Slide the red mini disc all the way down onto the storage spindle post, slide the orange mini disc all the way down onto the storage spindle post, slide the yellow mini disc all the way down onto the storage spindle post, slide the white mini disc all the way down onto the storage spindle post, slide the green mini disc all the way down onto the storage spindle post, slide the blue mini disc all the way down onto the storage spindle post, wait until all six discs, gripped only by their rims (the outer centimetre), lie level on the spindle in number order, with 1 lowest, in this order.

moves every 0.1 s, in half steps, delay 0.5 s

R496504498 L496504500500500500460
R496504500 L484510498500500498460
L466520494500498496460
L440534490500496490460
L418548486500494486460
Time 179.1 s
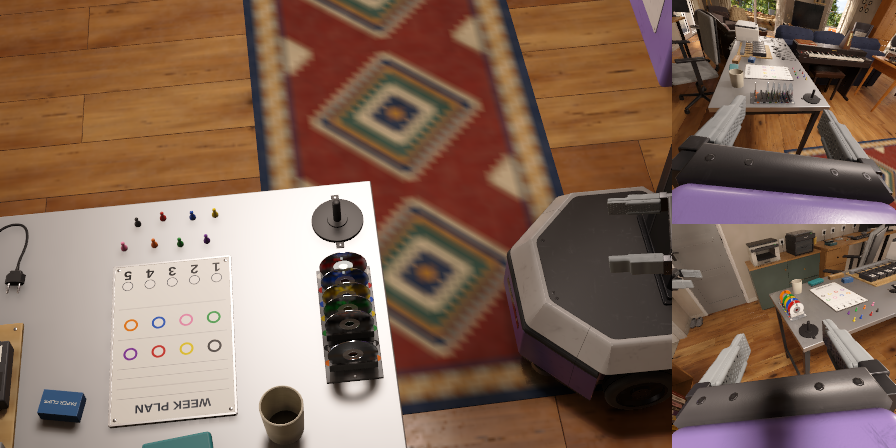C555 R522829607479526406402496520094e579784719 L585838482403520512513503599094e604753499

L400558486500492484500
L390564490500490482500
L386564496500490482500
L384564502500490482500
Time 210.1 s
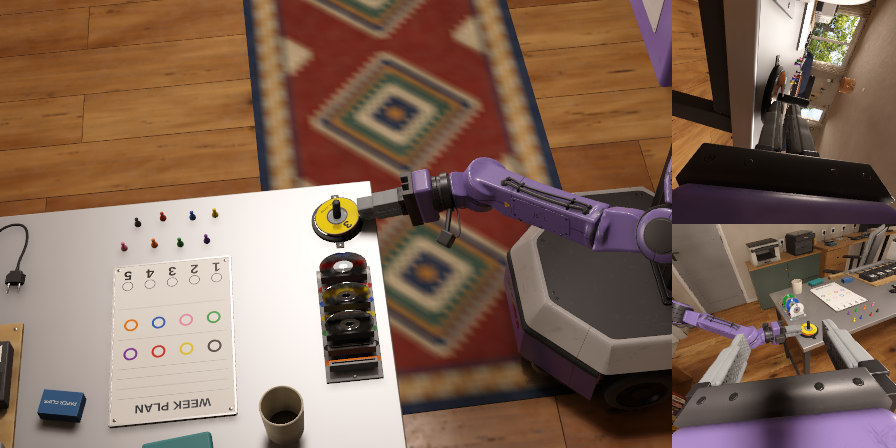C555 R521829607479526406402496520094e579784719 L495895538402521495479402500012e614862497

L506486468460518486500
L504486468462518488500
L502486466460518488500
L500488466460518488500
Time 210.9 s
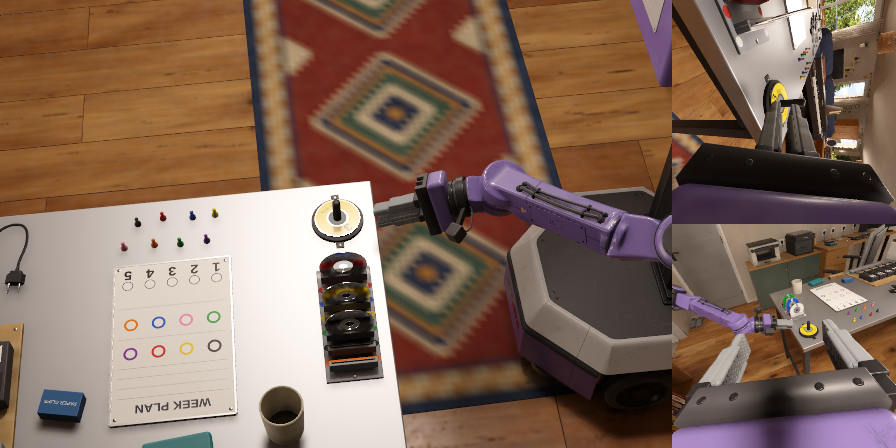C555 R522829607479526406402496520094e579784719 L501890530406534501470416546012e614846482

L498486466460518488500
L498486466460518488500
L498488466462518486500
L496488466460518486500
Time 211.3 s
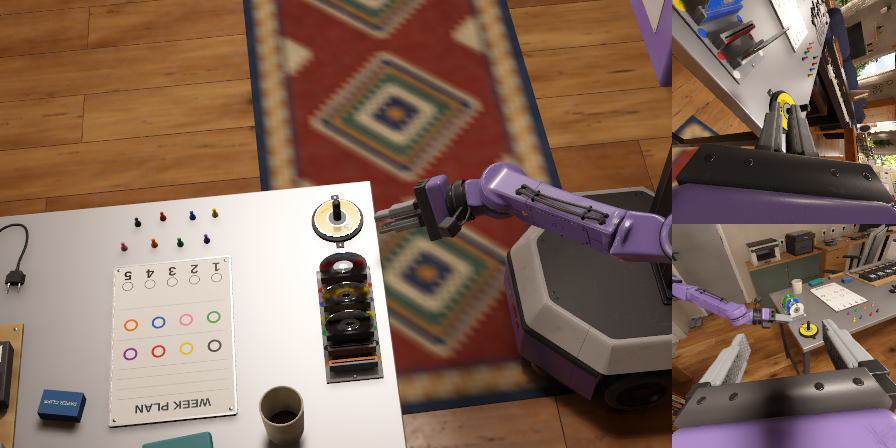C555 R522829607479526406402496520094e579784719 L502887523410543502471435570012e614837477

L494490464460518486500
L492490466460518488500
L490492464460518488500
L486496466460518486500
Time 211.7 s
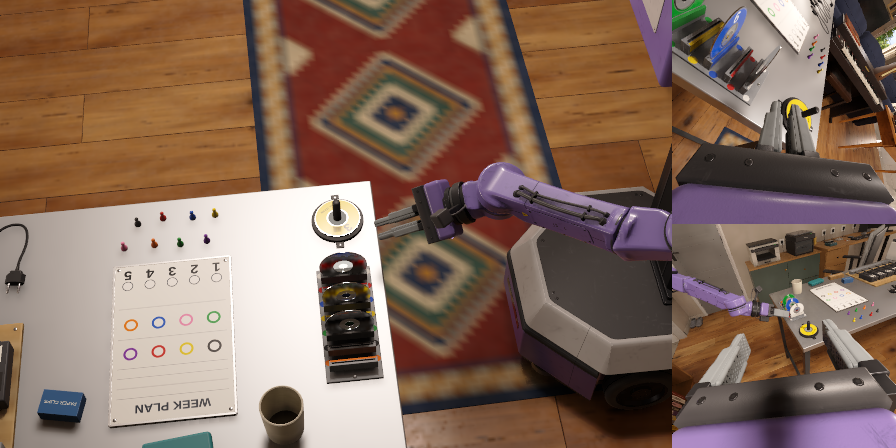C555 R522829607479526406402496520094e579784719 L502884518413549501474452584012e613830474

L478504468462516486500
L468516476466516488500e490498502
L462526484474512492500
L460530490
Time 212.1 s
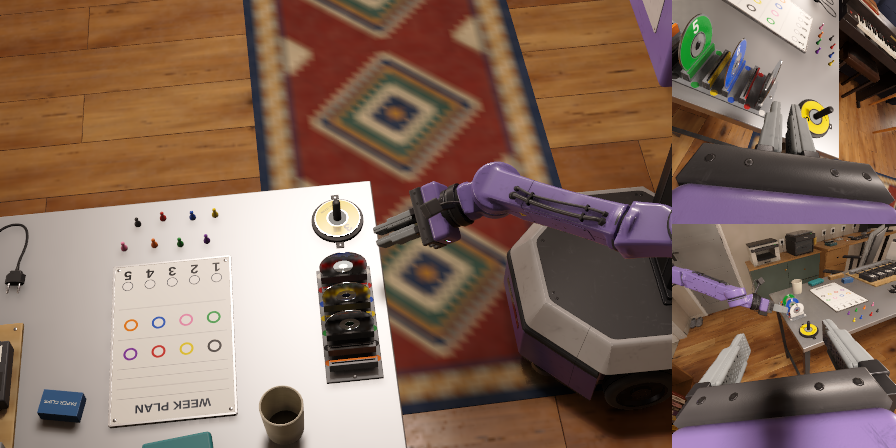C555 R522829607479526406402496520094e579784719 L501882512417556497482479596012e613825473

L466524494494502498500
L480516498
hold
hold
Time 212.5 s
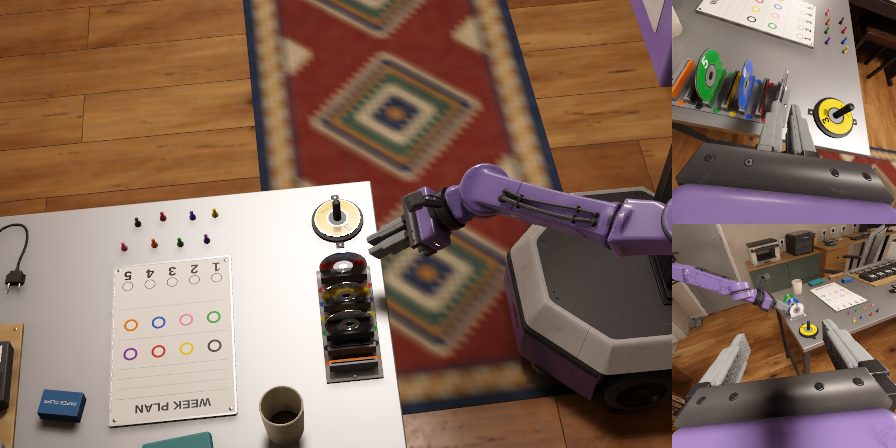C555 R522829607479526406402496520094e579784719 L498884508420560493490497599012e609825474

hold
L496504500500500500488
hold
hold
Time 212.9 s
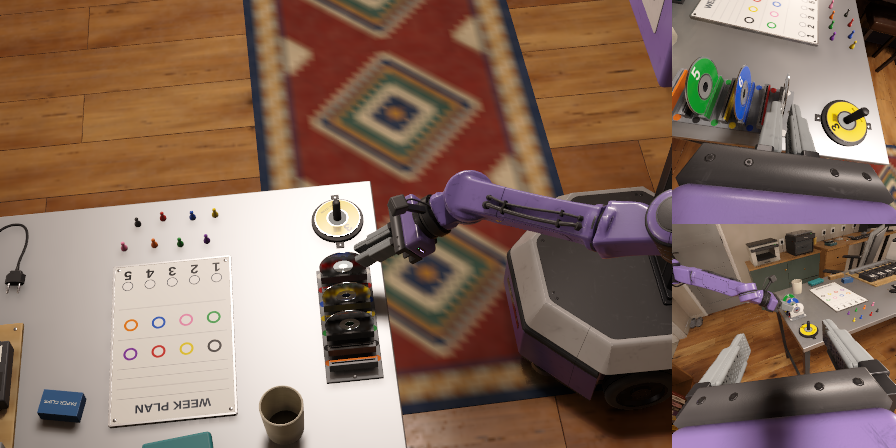C555 R521829607479526406402496520094e579784719 L494886507421561493490500600012e605827476

hold
L496504502
hold
hold
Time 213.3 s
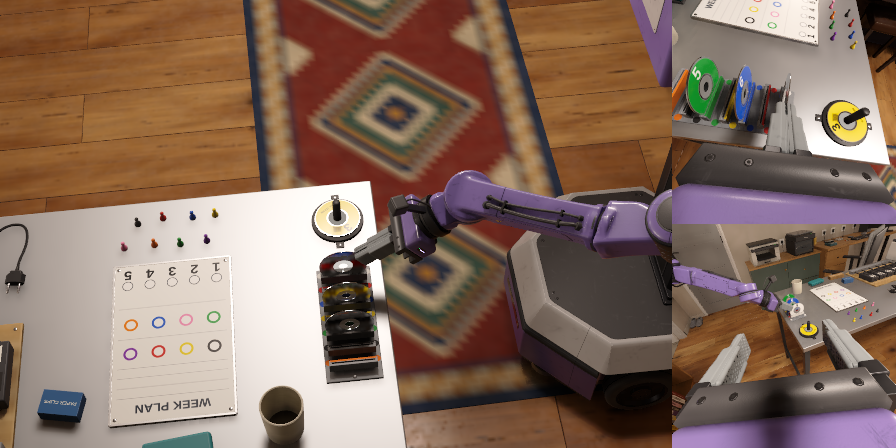C555 R522829607479526406402496520094e579784719 L494886507421560492490500600001e606827476

hold
L496488502
L496456502
L496434504506498502500
L496432504516492504500
L498452508528488508500
L496472516536484510500
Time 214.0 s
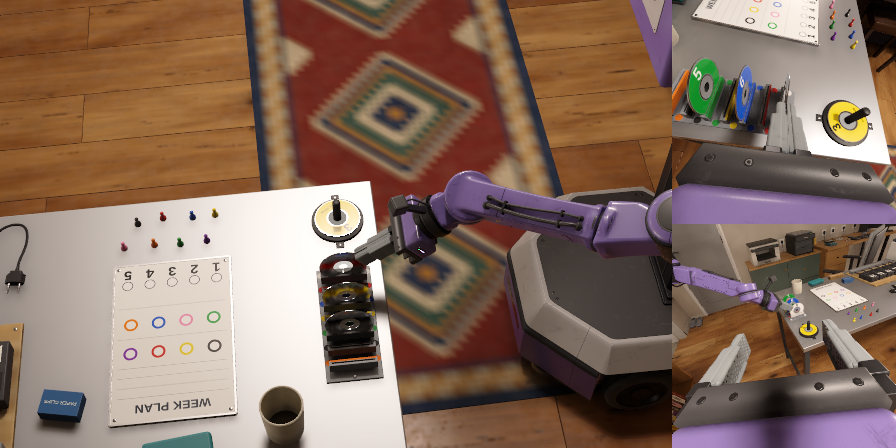C555 R522829607479526406402496520094e579784719 L494885507421561492490500600001e606827476

L496488522540482512500
L494496530542482514500
L496502532542482514500
L496506534542482514500
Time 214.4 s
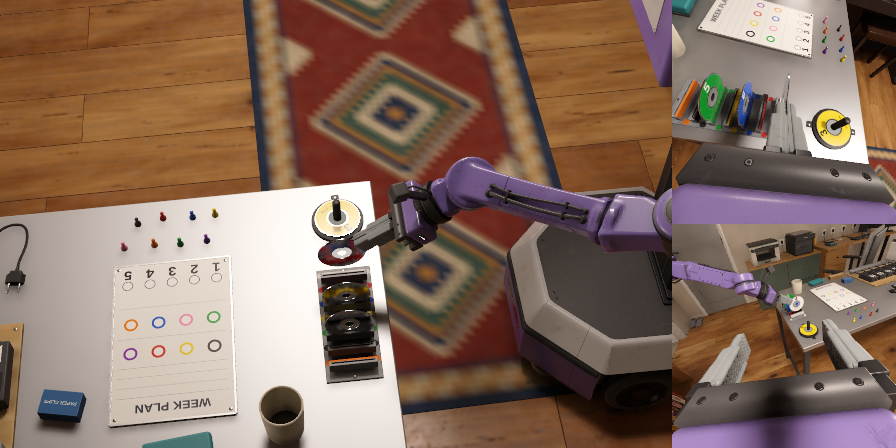C555 R522829608479526406402496520094e579784719 L494875508420559494487492599001e607823474

L496508534542482512500e522524500
L496510534542482512500e518528504
L496510534542480514500
L496510532542480514500
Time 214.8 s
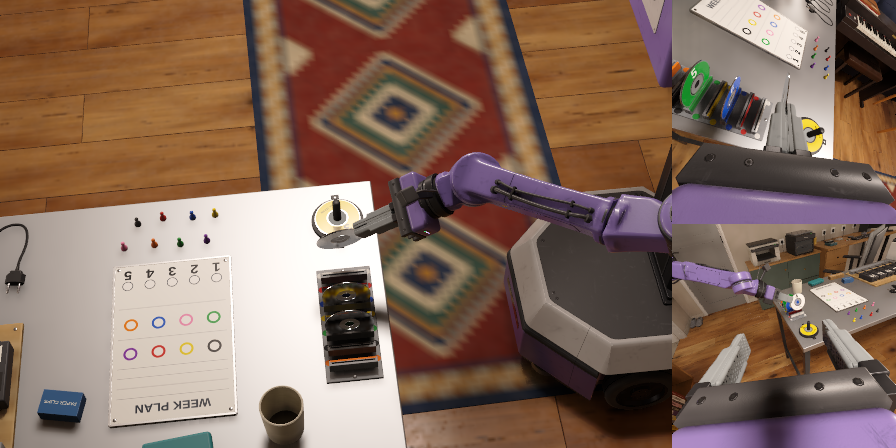C555 R522829607479526406402496520094e579784719 L493873513415553499479467592001e609825474

L494512534542480514500
L494512534542482514500
L496514534542482512500
L496514534542482512500
